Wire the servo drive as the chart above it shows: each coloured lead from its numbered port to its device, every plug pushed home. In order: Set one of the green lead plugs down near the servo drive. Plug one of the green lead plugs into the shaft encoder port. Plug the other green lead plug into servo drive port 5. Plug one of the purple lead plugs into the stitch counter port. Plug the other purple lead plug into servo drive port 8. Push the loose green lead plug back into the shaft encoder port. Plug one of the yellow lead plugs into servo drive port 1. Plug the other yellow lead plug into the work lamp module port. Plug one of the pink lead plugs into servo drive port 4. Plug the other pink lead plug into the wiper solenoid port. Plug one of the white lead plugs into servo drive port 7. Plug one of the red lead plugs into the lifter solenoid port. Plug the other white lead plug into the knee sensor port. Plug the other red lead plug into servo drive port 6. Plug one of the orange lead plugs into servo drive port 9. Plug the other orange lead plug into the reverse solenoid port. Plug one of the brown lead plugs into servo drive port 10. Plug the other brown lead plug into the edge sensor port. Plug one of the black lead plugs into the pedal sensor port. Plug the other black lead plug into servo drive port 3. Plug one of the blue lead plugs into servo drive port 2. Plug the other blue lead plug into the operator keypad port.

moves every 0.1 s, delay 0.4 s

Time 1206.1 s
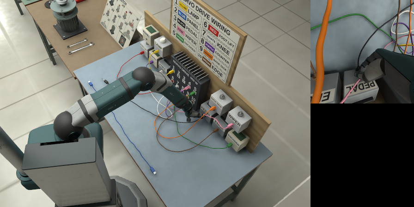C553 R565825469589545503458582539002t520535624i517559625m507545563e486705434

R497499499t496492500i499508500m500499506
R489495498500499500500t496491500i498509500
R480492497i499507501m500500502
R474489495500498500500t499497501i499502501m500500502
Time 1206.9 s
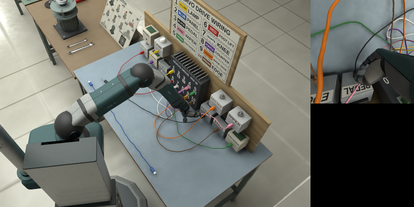C553 R557822468590544505458582539016t515525624i515569626m507543571e484698434

R453476489506506502500
R446479501513514505500
R440483513520522509500
R438485521525526512500
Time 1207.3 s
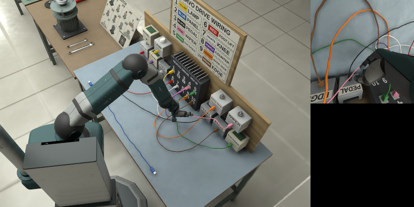C553 R537811462589545506457580542014t515526624i515567625m507543573e477683432

R438487524527527515500
R438489528527526517500
R439492532527525519500
R442497536527524522500
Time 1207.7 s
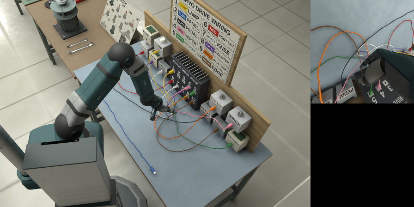C553 R515804466584554495465561571014t515526624i515567625m507543574e464671435

R444500540527523524500
R446503542526522525500
R447505542525521527500
R448505542523521529500
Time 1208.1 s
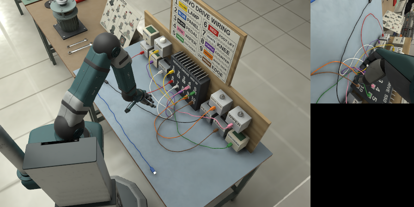C553 R486802480559581494490514598014t515526624i515567625m507543574e452666440

R449506541522520531500
R453509540521519531500
R457512539520519532500
R462515537519519533500
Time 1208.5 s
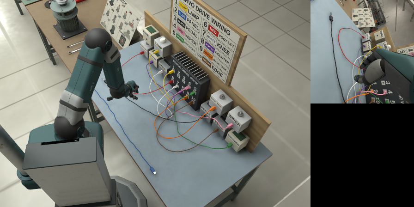C553 R464804497523596513523482596014t515526624i515567625m507543574e444670449

R466517536518519534500
R468520536517518535500
R470522535516517534500
R474528531513514531500
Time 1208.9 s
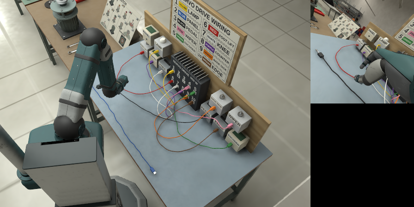C553 R445809514485591539559476577014t515526624i515567625m507543574e437679460

R478534526510511526500
R484531519507507518500
R490523511504503510500
R496512505502501504500
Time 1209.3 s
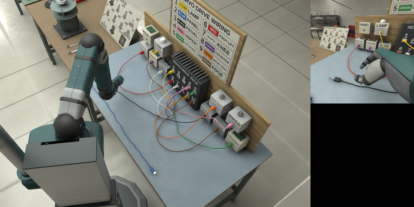C553 R432819529459567562582497557014t515526624i515567625m507543574e431697471

hold
hold
hold
hold
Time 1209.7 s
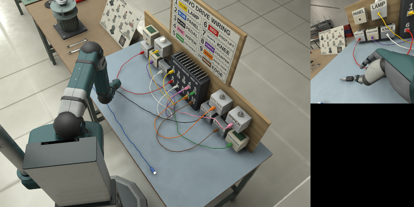C553 R428827534454557568585505553014t515526624i515567625m507543574e428710475

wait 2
R496503504500499500500
R492505508500498500500
R490508512499497500500
R489510513499497500500
R489511513500497500500
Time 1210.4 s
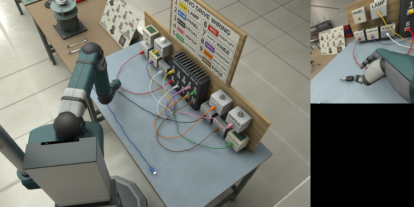C553 R428827535454557568584505553014t515526624i515567625m507543574e428710475

R490512511500497499500
R493511508
R496510504499499500500
R498507502
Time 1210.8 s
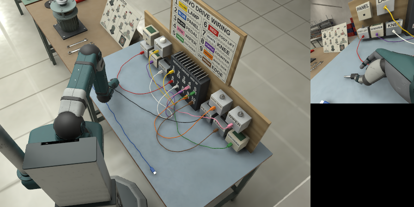C553 R423832541451558565582505557014t515526624i515567625m507543574e425714477

R500505500500500500500
hold
hold
hold
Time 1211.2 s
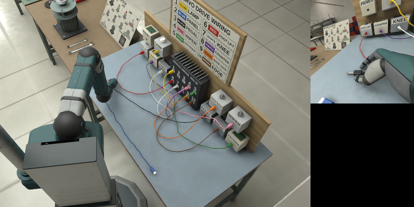C553 R421835542450558564581505558014t515526624i515567625m507543574e423719477

Rt500504500i499496500
hold
Rt500504500i500496500
Rt500504500i500495500
Ri500495500
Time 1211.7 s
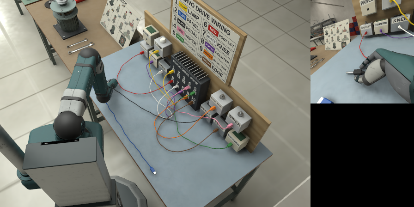C553 R421836542450558565581505558013t515527624i515566625m507543574e424719477

Rt500503500i500495500
Rt500504500i501494500
Rt500503499i500495498
Rt501509497i502490496m500500498
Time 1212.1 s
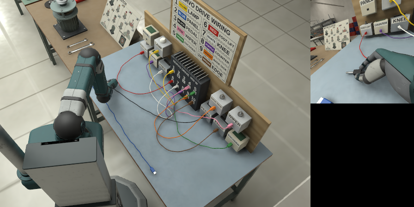C553 R421836542450558565581505558006t515532624i515562626m507543574e424719477

Rt501514495i502485494m500500497
R499501500t501515495m500500497
Rt501513496i502488496m500500497
Rt501514495i502486495m500500497
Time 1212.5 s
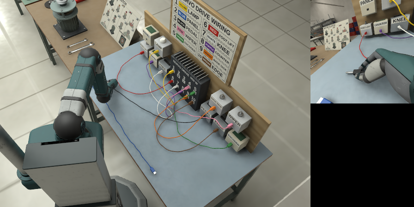C553 R421836542450558564581505558003t515533624i516559625m507543573e424719477

Rm500500497
Rm500500497
R501495500m500500497
R503485500
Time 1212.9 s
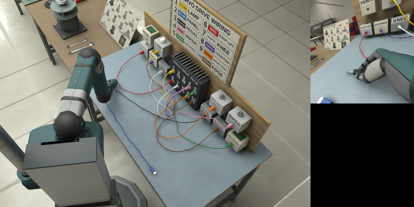C553 R421836542450558564581505558003t515533624i516559625m507543569e424719477

R507475499500502501500t501511497i502488496m500500497
R512468497500504503500t500507498i501493498
R521465493499508506500t500505499i501494499m500501498
R533466488498513511500t500506498i501494498
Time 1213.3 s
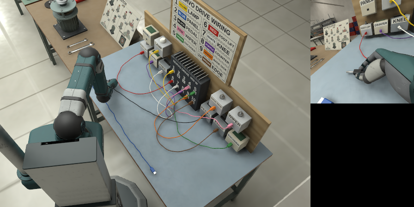C553 R422833542450558564581505558003t515533624i516559625m507544566e424716477

R541468484497517514500i501493498
R545468482497519516500t501508498i501492497
R547469480498521517500t501510497i501490497
R549472477499522517500t501512496i502489496
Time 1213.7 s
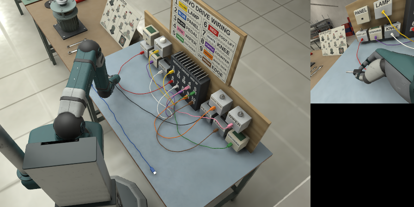C553 R431819539453555569587514548004t515533624i516560626m507544563e429702473

R549475474499522517500t501513496i502488496
R550477472499523517500t501514496i502486495
R550480470500524517500
R549483468501524516500
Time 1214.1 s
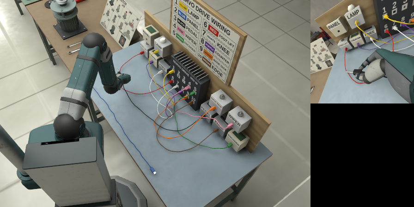C553 R451805531463546581591537520004t515533624i516559625m507545563e438686464

R549486467501525516500
R550488466501526516500
R551492467502527517500
R552498468503529518500
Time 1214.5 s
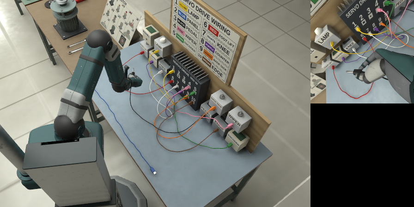C553 R475795517486538591578562487003t515533624i516559625m507545563e446675453

R553504473504529518500
R554509480504528516500
R551513489503523513500
R547515499502518510500
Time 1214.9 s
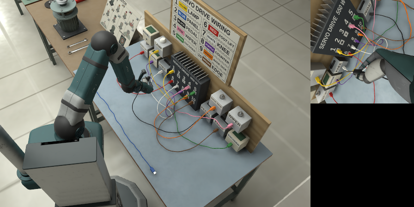C553 R494792505511534593553577465003t515533624i516559625m507545563e453670444

R539514504501512506500
R528511505501507503500
R517506503
R508502501500502501500t501512496i502489496
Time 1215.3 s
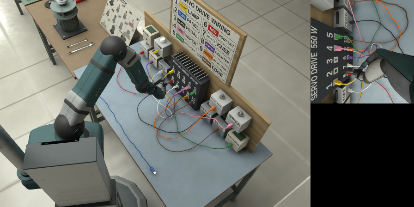C553 R518798501537535586520588456003t515533624i516559625m507545563e462675442

Rt501507498i501493498m500501499
Rt501505498i501495498
Rm499500500
hold
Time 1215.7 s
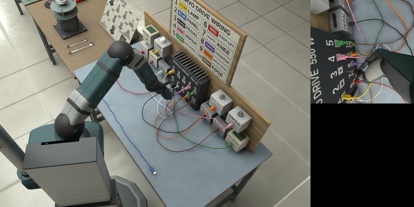C553 R524801502540535585516588456004t515533624i516559625m507545563e466680443

Rt500506499
hold
hold
R503500502499499499500
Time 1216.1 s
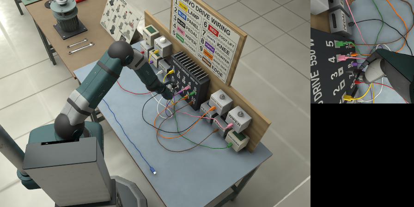C553 R524800502540535585516588456005t516533624i516560625m506545563e466680443

R507500504498498499500
R509501505498498499500
R508501505
R508500505
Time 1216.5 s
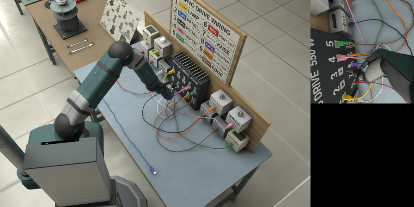C553 R525800503540535585517588455005t516533624i516560625m506545563e466680443

R507500505
R506500504
R505500503
hold
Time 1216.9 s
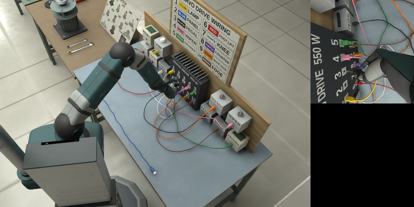C553 R528801505539536585518587454005t516533624i516560625m506545563e467682443

hold
R500500500
hold
hold
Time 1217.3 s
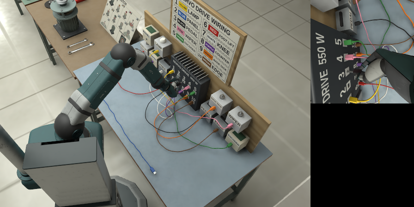C553 R530801506539536585518587454005t515533624i516560625m506545563e468683443

R502500501
R503500503
R504500503
R504500503
R503499502i501493498
Rt501508498i501491498
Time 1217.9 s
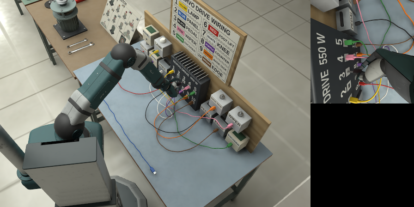C553 R531801507539536585518587454005t515533624i516560625m506545563e468683444

Rt502509497i502489497
Rt502511497i502488496
Rt502516495i503483494
Rt503525490i504474488m500500501
